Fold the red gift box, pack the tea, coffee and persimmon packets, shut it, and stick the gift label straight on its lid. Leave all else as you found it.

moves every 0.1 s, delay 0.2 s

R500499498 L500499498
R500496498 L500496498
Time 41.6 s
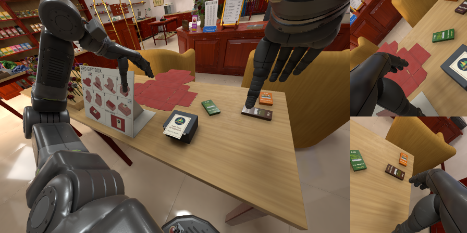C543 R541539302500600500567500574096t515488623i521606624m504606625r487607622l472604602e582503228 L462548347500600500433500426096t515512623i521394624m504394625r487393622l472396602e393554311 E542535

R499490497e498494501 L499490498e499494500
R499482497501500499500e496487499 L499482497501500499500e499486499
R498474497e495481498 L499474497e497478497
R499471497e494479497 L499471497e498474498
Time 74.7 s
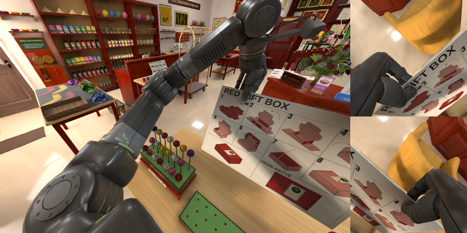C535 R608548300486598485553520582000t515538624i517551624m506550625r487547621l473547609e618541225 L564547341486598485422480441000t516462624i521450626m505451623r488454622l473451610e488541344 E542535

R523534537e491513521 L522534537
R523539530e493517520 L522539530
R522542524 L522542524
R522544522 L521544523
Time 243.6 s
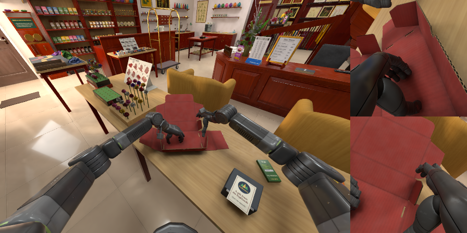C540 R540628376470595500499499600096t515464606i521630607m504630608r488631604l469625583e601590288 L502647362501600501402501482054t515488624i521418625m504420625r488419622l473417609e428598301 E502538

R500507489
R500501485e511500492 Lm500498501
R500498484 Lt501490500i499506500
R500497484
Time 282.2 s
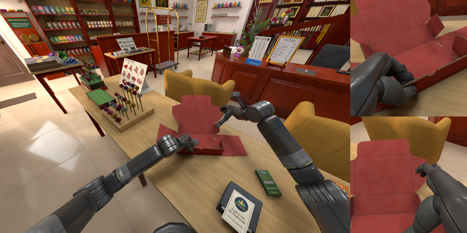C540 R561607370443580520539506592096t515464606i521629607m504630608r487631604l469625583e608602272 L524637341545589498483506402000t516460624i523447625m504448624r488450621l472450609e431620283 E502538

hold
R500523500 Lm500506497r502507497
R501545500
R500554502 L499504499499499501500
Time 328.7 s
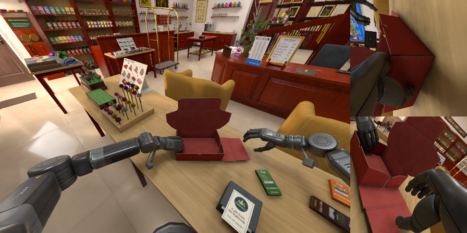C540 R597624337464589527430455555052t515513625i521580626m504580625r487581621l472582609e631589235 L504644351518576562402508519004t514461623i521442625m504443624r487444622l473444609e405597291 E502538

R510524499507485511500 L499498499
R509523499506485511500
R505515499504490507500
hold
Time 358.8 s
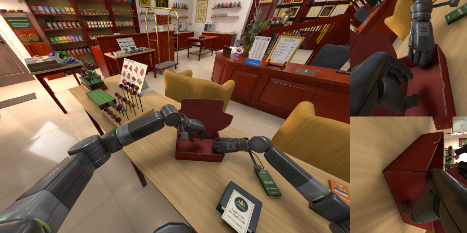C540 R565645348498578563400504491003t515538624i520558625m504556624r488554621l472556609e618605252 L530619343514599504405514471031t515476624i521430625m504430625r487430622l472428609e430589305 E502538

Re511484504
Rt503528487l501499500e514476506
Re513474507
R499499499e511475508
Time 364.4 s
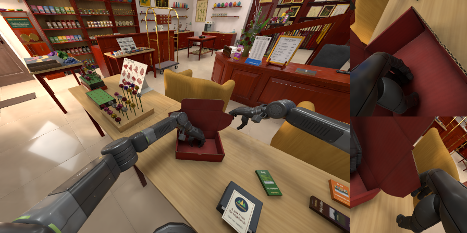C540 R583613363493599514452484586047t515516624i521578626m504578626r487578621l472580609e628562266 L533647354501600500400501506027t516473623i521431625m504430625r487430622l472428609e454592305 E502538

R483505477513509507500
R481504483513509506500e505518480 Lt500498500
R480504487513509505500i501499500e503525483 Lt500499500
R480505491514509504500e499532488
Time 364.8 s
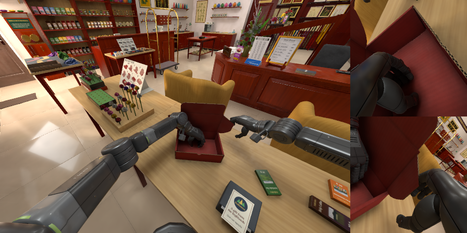C540 R577615352487594532465465587047t515516624i520578626m504578626r487578621l472580609e634563253 L532647355501600500400501506027t515473623i521432625m504431625r487430622l472428609e454592306 E502538

R478505493515510504500e495536493
R475505497516512504500
R473505501517512504500
R470504507517511503500i501499499
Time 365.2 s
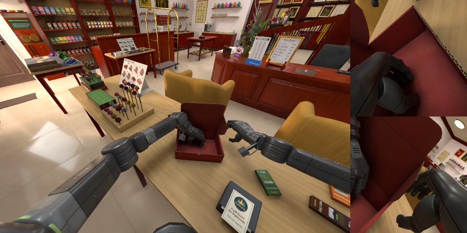C540 R570617349488585551479448583047t515516624i521578626m504578626r487578621l472580609e634574248 L532647355501600500400501506027t515473623i521432625m504431625r487430622l472428609e454592305 E502538

R467504514515510502500 Lt500500501
R470503522510507501500 Li499500500
R476503529505504501500
R486501530i501502501 Lt499501500i500499500
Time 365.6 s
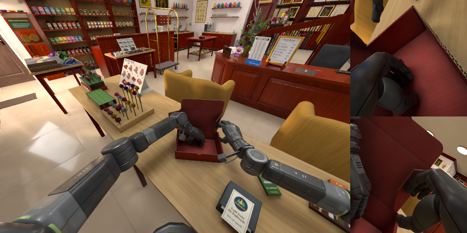C540 R559617353493572569492431572046t515516624i521575624m504578626r487578621l472580609e627591252 L532647355501600500400501506027t516473624i521432625m504431625r487430622l472428609e454592306 E502538

R494500527i501503501e488504519 Lt499502500m500499500
R500500523e493499515 Lt499503500
R502499520 Lt499503501i500499501
R502499514i500502500 Lt499502501
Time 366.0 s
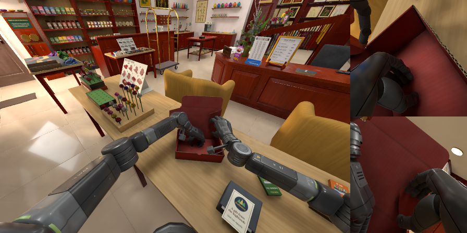C540 R554618364494571571494429570046t515516624i522577625m504577625r487578621l472580609e619599260 L533647355500600500400500505026t516472623i521432624m504431625r487430622l472428609e454592305 E502538

Ri499503501 Lt499500500i500500501m500500501
hold
Ri499504501m500503500 Lt499501500i500499500
Ri500505500
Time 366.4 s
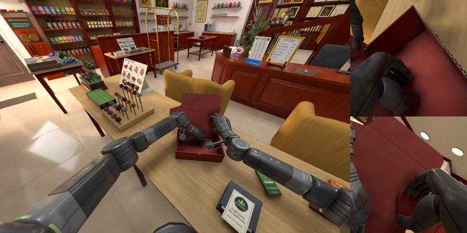C540 R555618368493571571494429570045t515516624i522576625m504577625r487578621l472580609e618598263 L533647355501600500400501505026t516473624i521433625m504431625r487430622l472428609e454592305 E502538

Ri500505500 Lt499502501
Ri500505500
Ri500505500
hold
Ri500505500m500501501 Li500499500m500499500
R500500492
R499500479
R498500465
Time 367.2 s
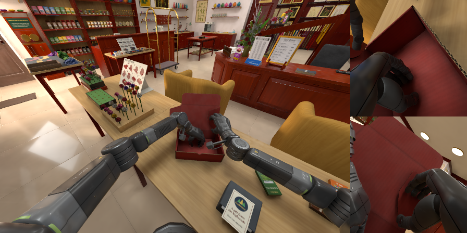C540 R555618368493570571494429570047t515516624i521577625m504578625r487578621l472580609e618598263 L533647355501600500400501505026t516473624i521432625m504431625r487430622l472428609e454592306 E502538

R498500457m500499500
R500497457497498499500e518486478
R502492463493494498500i500499500
R505487471489491498500i500499500
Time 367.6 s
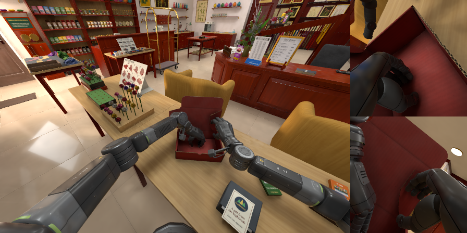C540 R554617357494570571494429570049t515516624i521581625m504579626r487578621l472580609e621598256 L533647355500600500400500505027t516472624i521432625m504430625r487430622l472428609e454592305 E502538

R506485477486490498500i500497500
R505488485489492498500 Lt499503500
R502493493i500498500
hold
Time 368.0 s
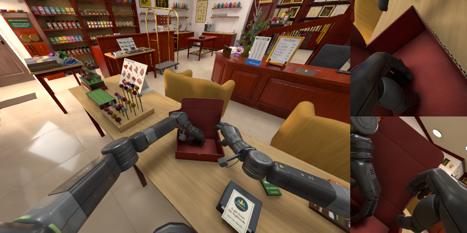C540 R556614344489579561485438577048t515516624i521580625m504578626r487578621l472580609e629586251 L533647355500600500400500505027t516472624i521431625m504430625r487430622l472428609e454592306 E502538

hold
Lt500499500i500500501m500501500
Li500501500
R499500499499499500500t500497500i500503500m500503499r500503500l501503500 L497503498
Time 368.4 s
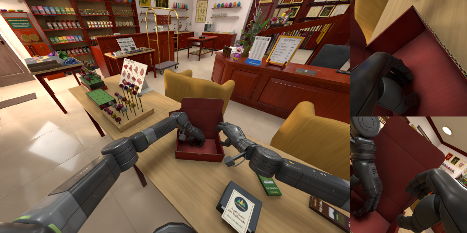C540 R556613342487582556482442580047t515516624i521578625m504578626r487578621l472580609e631582249 L533647355501600500400501505027t516473623i521432625m504431625r487430622l472428609e454592305 E502538

R497501497493495498500t500491500i500508500m500508499r500509500l500509500 L497490497t500502500i500498500m500498500r500498500l500498500
R495502495488491495500t500489500i500511500m500511500r500512500l501509500 L497474494t500507501i501494501m500494501r500495500l500494500
R493502493485488493500t500491500 L498456488501497500500t500511501i501491501m500491501r500493500l500493500e477485507
R492503491484488493500 L497450480500493500500m500493500r500494500l500494500e470484507
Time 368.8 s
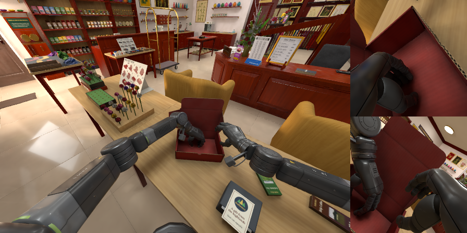C540 R556613342487584553480445581053t515513624i521581625m504581625r487581621l472584609e631581249 L532647354500600499400500505026t515472623i520432625m504431625r487429622l472427609e453592305 E502538

R492503491484488493500 L490451477500488500500t500506500i500496500
R492504492484487494500l500501500 L482456479500486499500
R492503495486485494500 L468466488501484497500
R492504498488484494500l499502500 L456478496501482495500
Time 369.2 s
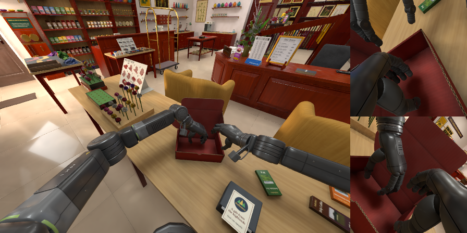C540 R554615338488594532462465586070t515504624i521589625m504589626r487590621l473589609e632575254 L531629348500600500400500497045t515483624i521423626m504423625r487422622l472420609e442587308 E502538

R491505500491482493500 L447486501500481495500
R491506501494481494500 L445487502501481495500
R492505502495480494500 L446487502501482495500e449497479
R493505502495480494500 L447487503501482496500
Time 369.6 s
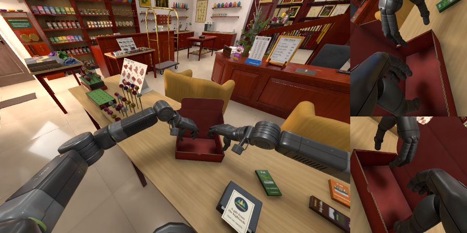C540 R551618337491599514442484580071t515504624i521589625m504589626r487590621l472590609e630572260 L516619346505600503404505473047t515484624i521423626m504422625r487422622l472420609e421586304 E502538

R492505502495480494500 L450488510501482496500
R492506503495480495500 L451490519501482497500
R492507503495480495500 L459495531501483498500
R493507503496480495500 L465496541501485499500
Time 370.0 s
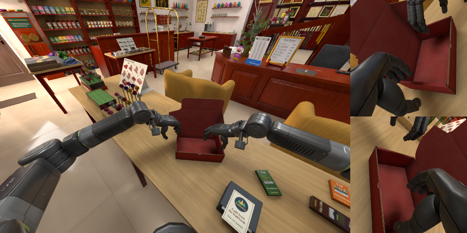C540 R549620338497600505422494562071t515504624i521589625m504589626r487590621l472590609e626572268 L495614348510599506414512450047t515484624i521423626m504422625r487422622l472420609e403585296 E502538

R493512503497480495500 L471499547500487500500
R494517503499479497500 L475498545500488500500
R494522502499479498500e484509516 L484499530500492500500
R495525502500480499500e484510515
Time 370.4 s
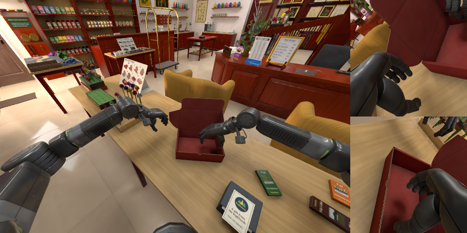C540 R546624339503600499408503538071t515504624i521589625m504589626r487590621l472590609e621573275 L481613363511599509427514433047t515484624i521423626m504422625r487422622l472420609e399584294 E502538

R496532501500485499500
R497538500500491499500 L500499498501500501500
R499535500
R500527500 L500499499
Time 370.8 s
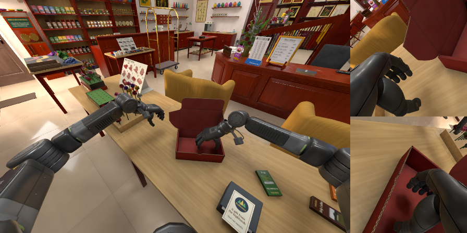C540 R544634340505600499401505513071t515504624i521589625m504589626r487590621l472590609e615578280 L477613371510599509432514428047t515484624i521423626m504422625r487422622l472420609e401583295 E502538

R500518499
R500514499
R500508499
hold
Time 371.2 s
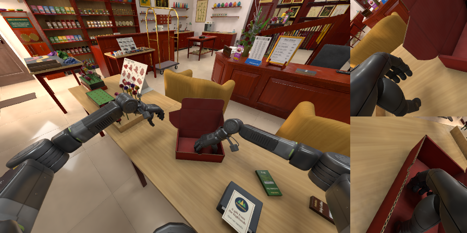C540 R544646340505600499401505510071t515504624i521589625m504589626r487590621l472590609e612583281 L477613371509599510432514428047t515484624i521423626m504422625r487422622l472420609e401583295 E502538

hold
hold
Rm500502500
Rm500502501 L502499502
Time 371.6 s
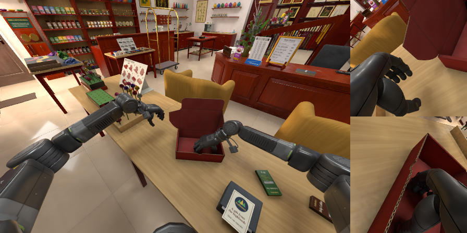C540 R544647341504600500401504510070t515504624i521589625m504588625r487590621l472590609e612584281 L477613371509599510432514428047t515484624i521423626m504422625r487422622l472420609e401583296 E502538

Ri500501500 L515500517500497500500
Rm499503501 L528500529500495500500
L536500514500496500500
L533500487501497500500e511501506
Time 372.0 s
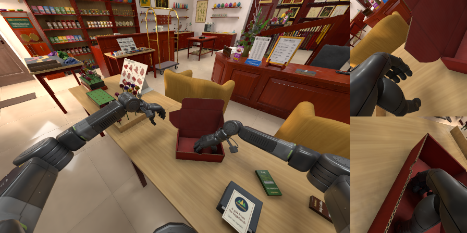C540 R544647341504600500401504510070t515504624i521589625m504588625r487590621l472590609e612584281 L481613376509599510433514427047t515484624i521423626m504422625r487422622l472420609e404583297 E502538

R501503498 L520501465505496497500
Rm499503501 L506502459508494494500
R500503499500500498500 L503504462511492491500
R500503499 L509505468513490491500
